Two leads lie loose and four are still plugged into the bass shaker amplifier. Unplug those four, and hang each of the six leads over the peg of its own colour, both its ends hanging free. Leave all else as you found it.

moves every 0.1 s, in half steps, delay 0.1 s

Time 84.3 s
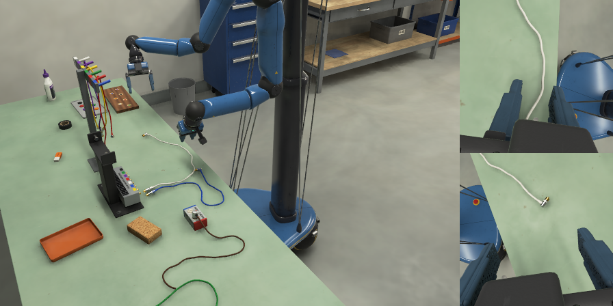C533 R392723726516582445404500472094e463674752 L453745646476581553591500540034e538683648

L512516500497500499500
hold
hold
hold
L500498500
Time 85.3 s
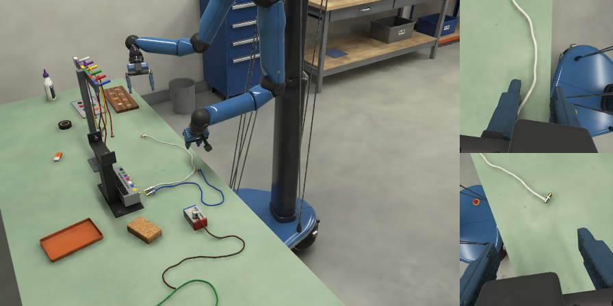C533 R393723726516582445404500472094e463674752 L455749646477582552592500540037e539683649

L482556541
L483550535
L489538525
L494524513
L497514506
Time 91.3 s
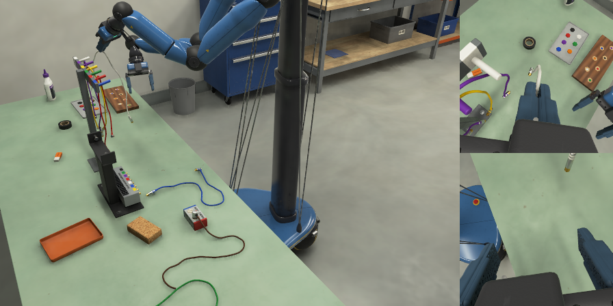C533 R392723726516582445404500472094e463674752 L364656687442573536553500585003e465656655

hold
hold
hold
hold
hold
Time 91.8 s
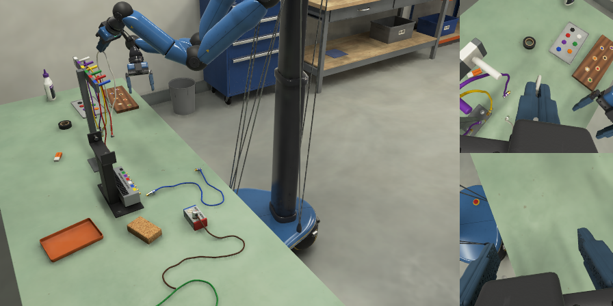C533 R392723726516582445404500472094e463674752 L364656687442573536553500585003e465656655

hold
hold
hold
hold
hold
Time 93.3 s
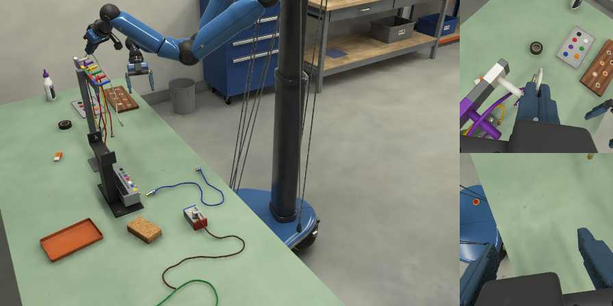C533 R392723726516582445404500472094e463674752 L353657681443573537554500584003e458648651

L479504487500526500500
L479506487498528501500
L482506489500526500510
L489502493500516500500
hold
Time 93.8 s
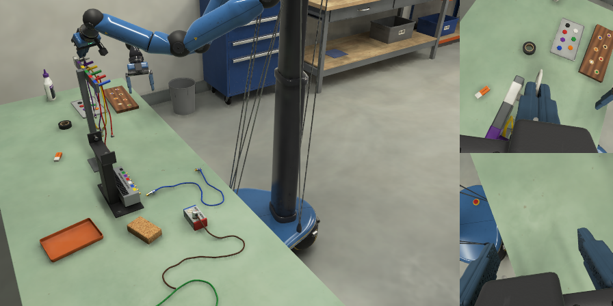C533 R392723726516582445404500472094e463674752 L346658677454573550574500568003e450636646

hold
hold
hold
hold
hold
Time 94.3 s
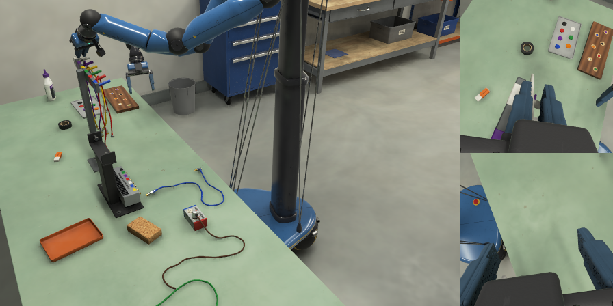C533 R393723726516582445404500472094e463674752 L346658677454573550574500567013e450636646

hold
L510478506
L527458514500500500508
L555468531
L579490544500500500514
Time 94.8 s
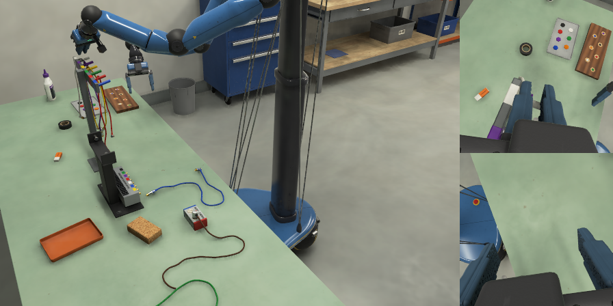C533 R392723726516582445404500472094e463674752 L348654678454573550574500567013e451637646

L594502547
L596510534500500500503
L590526503500498500500
L581540472501496497500
L570550446500496496500
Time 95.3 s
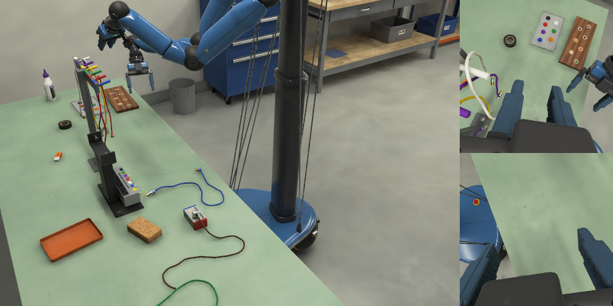C533 R393723726516582445404500472094e463674752 L374656685453573549573501569030e469660649

L560554433499496498500
L558554429499496498500
L559552431499496498500
L559552431499496498500
L558554432498494497500
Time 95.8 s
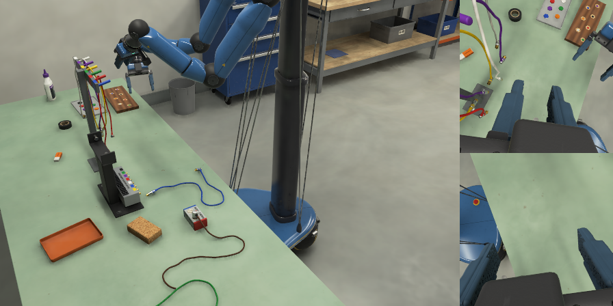C533 R392723726516582445404500472094e463674752 L391670667452574547570500572030e487673642

L558554432498494497500
L558552432499496498500
L558552432499496498500
L557552430499494498503
L557552430499494498500
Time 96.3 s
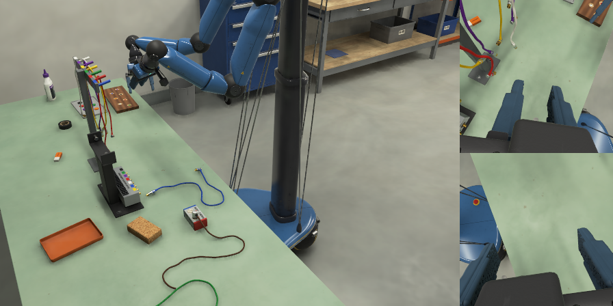C533 R392723726516582445404500472094e463674752 L405683650451575544566500575030e502679639

L558552432498494497500
L558552432
L558552432499496498500
L558552432499494498500
L558552432497494499500
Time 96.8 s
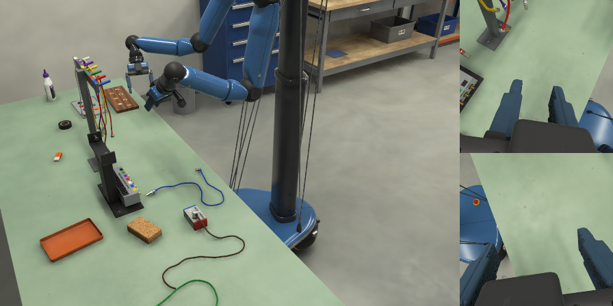C533 R393723726516582445404500472094e463674752 L423699630450576541562499578033e520683639

L558552432496494498500
L558552432498494497500
L558552432499494498500
L557552430499494498500
L557552430498494497500
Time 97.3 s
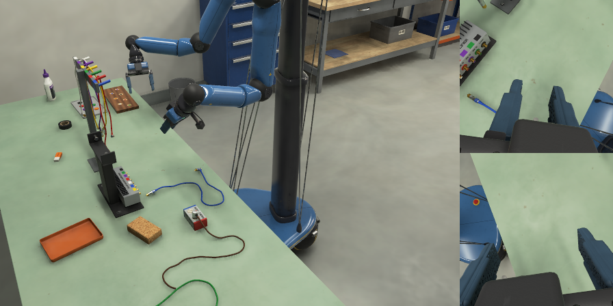C533 R393723726516582445404500472094e463674752 L437712613449577537558500581033e527683642

L558552432
L558552432496496498500
L557552430496494498500
L557552430498494497500
L558552429498494497500
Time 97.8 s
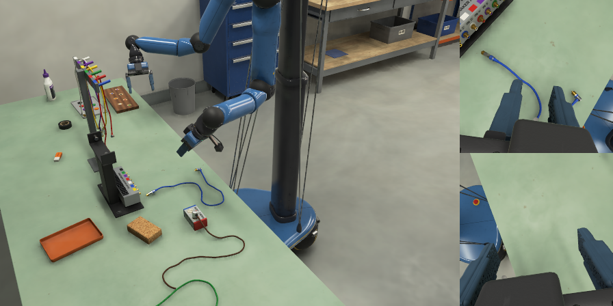C533 R393723726516582445404500472094e463674752 L453726594448578534554500584033e528683641

L557552427498494497500
L556552428498494497500
L556550428496494498500
L558552429496494498503
L558552429498494497500
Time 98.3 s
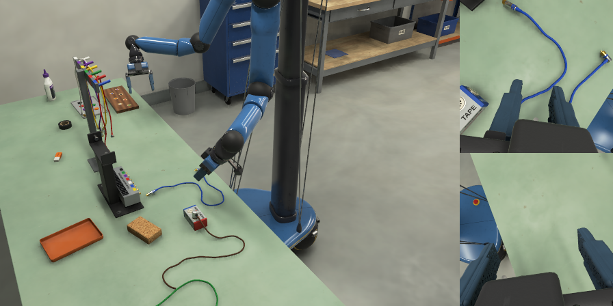C533 R392723726516582445404500472094e463674752 L471742573447580530549500587033e525682630

L554546434
L534528459499498498500
hold
L500500500
hold
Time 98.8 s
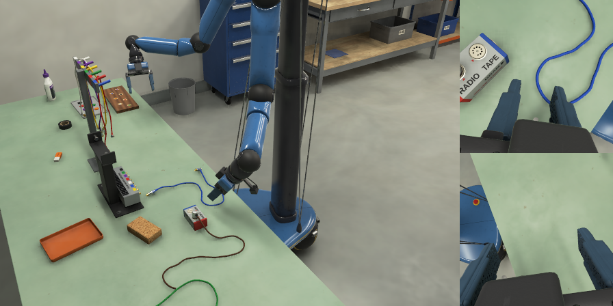C533 R393723726516582445404500472094e463674752 L480750562447580529547500588036e525680621

hold
hold
hold
L483524510500500500493
L465548523500500500487
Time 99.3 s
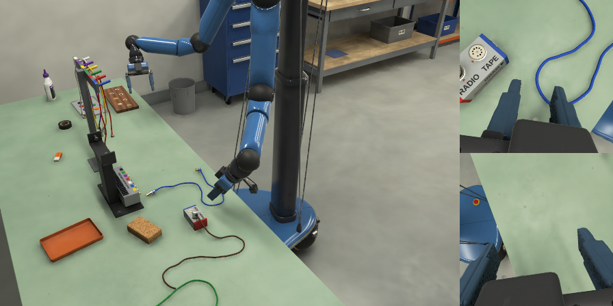C533 R393723726516582445404500472094e463674752 L480750562448580528547500588036e525680621

L460554528
L465548523
L476534514
L488522507
L497514502
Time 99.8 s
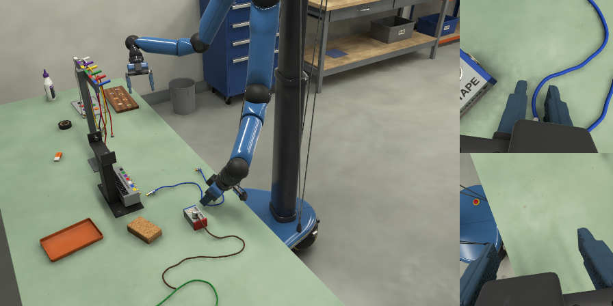C533 R392723726516582445404500472094e463674752 L470763568448580528547500588023e522680620

L500510500
hold
hold
hold
L500502500499500498476
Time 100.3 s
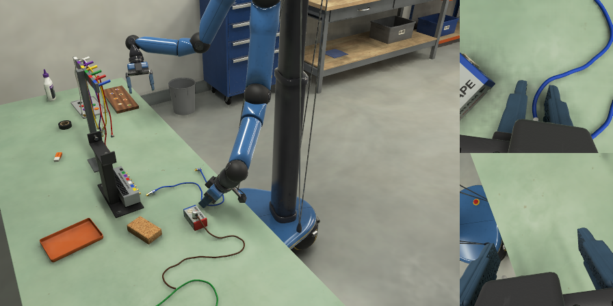C533 R393723726516582445404500472094e463674752 L470764568448580528547500588023e522679619

hold
hold
hold
hold
hold
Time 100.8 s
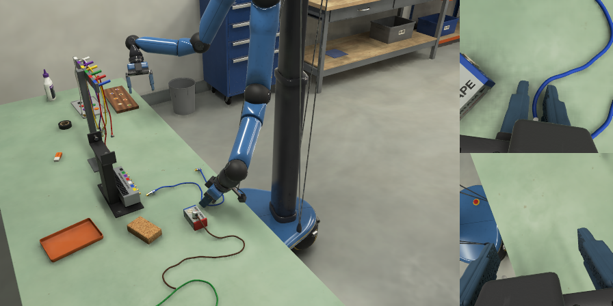C533 R393723726516582445404500472094e463674752 L470764568448581528547500588013e522680619

hold
hold
hold
hold
L500472500
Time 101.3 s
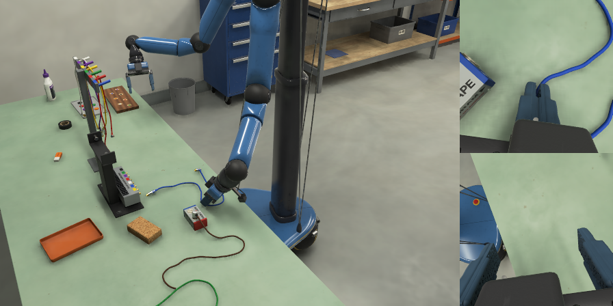C533 R393723726516582445404500472094e463674752 L470764568448581528547500588003e522680619

L500440500501500502500
L498414501
L499402503502500503500
L501396502
L500394500503502505500
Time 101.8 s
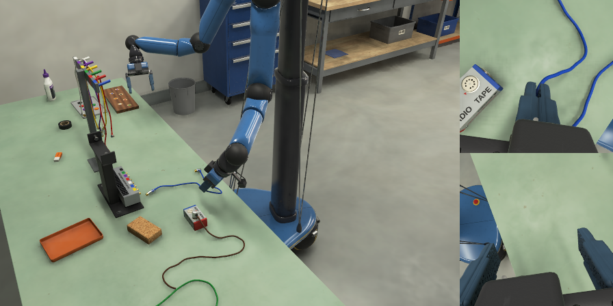C533 R393723726516582445404500472094e463674752 L470745568447580528547501588003e524681626

L498392501505502504500
L500392500505502504500
L500392500503502505500
L498392501503500505500
L494392501497494511500
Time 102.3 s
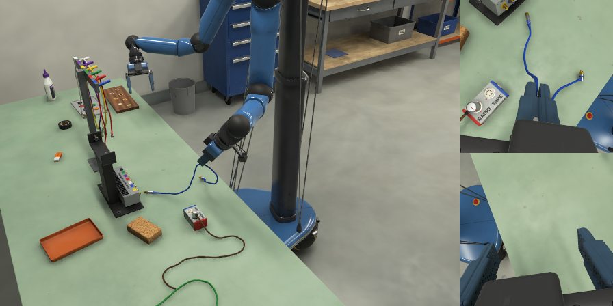C533 R392723726516582445404500472094e463674752 L470713569444577530547501588003e525682627

L488392503491490517500
L481394511492488518500
L474396520495490519500
L465404532498494517500
L457412541502498515500
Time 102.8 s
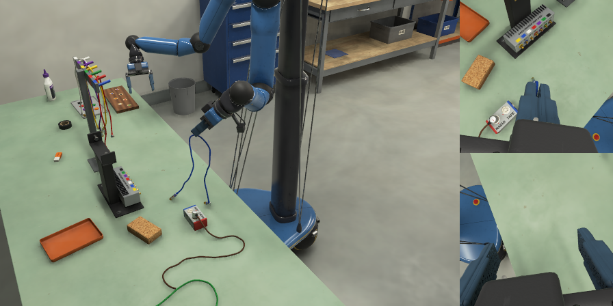C533 R393723726516582445404500472094e463674752 L464685573430569519538513592003e525682629

L447422552504502511500
L442432559507504508500
L439442566507506505500
L437448571508508502500
L434454570506510499500
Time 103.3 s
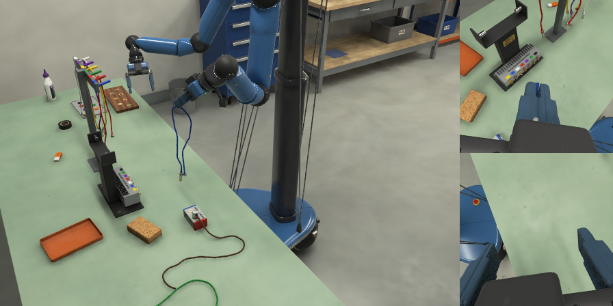C533 R393723726516582445404500472094e463674752 L448667589427564525540510591003e520681627

L434460566505510497500
L437470562505508497500
L438476557504506495500
L438482552503506494500
L439486547500506493500
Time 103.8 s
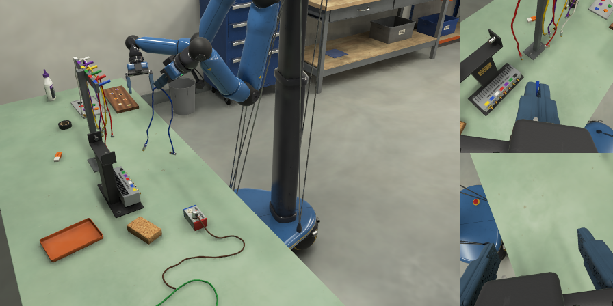C533 R393723726516582445404500472094e463674752 L430659606433566533547505588003e509679624

L440490544500506493500
L440492544500504493500
L440494544499504491500
L442494543499504491500
L441494541499504494500
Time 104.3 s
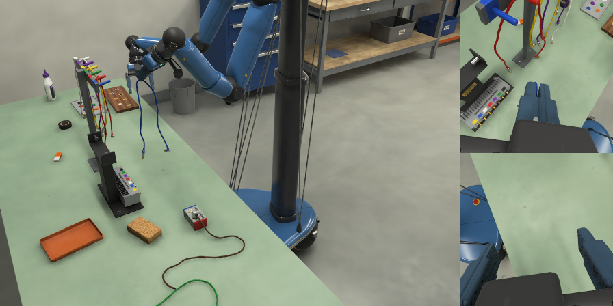C533 R393723726516582445404500472094e463674752 L415658616439571535551501586003e498675624

L439494542498502497500
L439494542
L442492540500500500500
L466494525
hold
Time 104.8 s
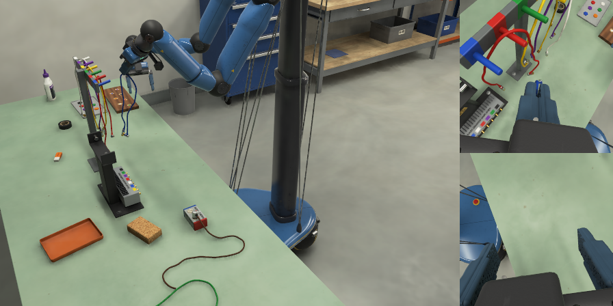C533 R392723726516582445404500472094e463674752 L398656628442573536553500585003e485670627

hold
hold
hold
L501500502
L501500502
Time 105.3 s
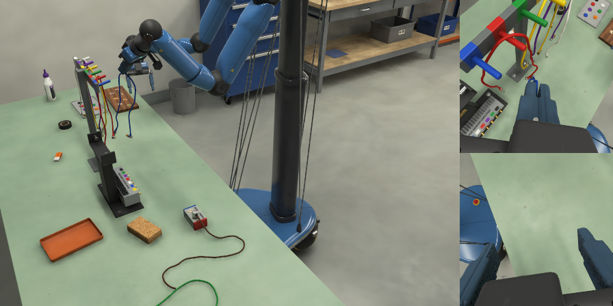C533 R393723726516582445404500472094e463674752 L399656627442573536552500585003e485670627

hold
L502498499
hold
hold
hold
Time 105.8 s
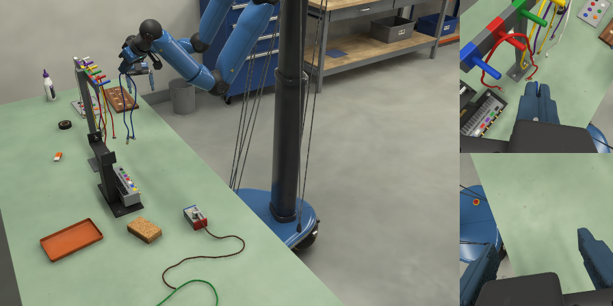C533 R393723726516582445404500472094e463674752 L399656627442573536552500585003e485670627

hold
L481500490
L460500479
L453500474
L454500473500500500500
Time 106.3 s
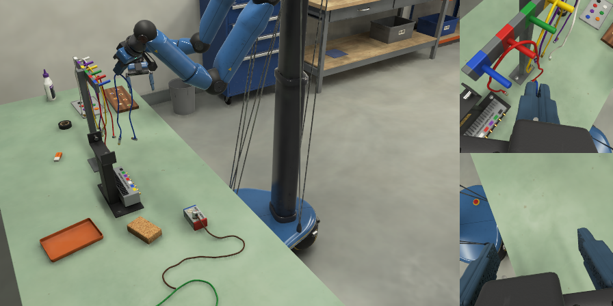C533 R393723726516582445404500472094e463674752 L392656624442573536553500585003e481667625

L461500476500506500500
L467502480500514500500
L472504484499522503500
L477504488499526503500
L480504489500526500500
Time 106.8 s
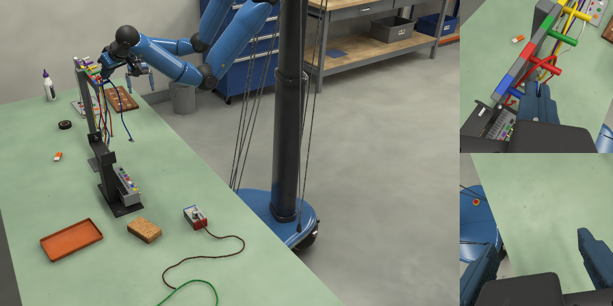C533 R393723726516582445404500472094e463674752 L383657619447573543563500577003e475661620

L482504489500526500511
L489502493500516500500
hold
hold
hold
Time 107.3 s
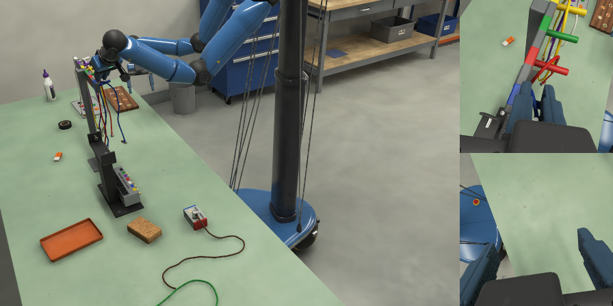C533 R393723726516582445404500472094e463674752 L380658617454573551574500567014e470655617

hold
hold
L500502500
hold
hold
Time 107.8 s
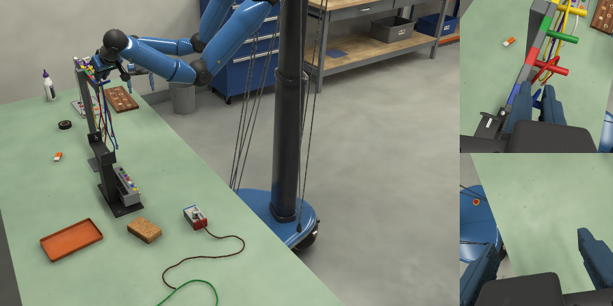C533 R393723726516582445404500472094e463674752 L380658617454573551574500567014e470655617

L510478506
L528458516500500500508
L556466532
L580488546501498502514
L591502545503492505500
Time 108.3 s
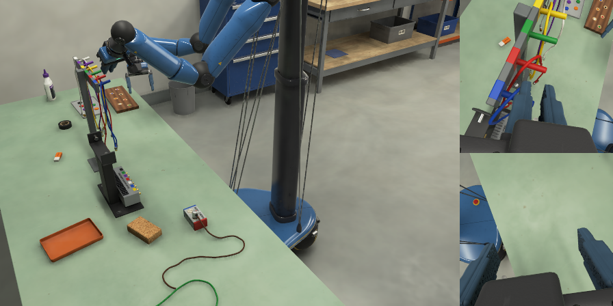C533 R392723726516582445404500472094e463674752 L391652623453573550573501568021e475661619

L590508531504484507509
L573516506501476502500
L553522483500468496500
L536526470500466493500
L527526466500466493500
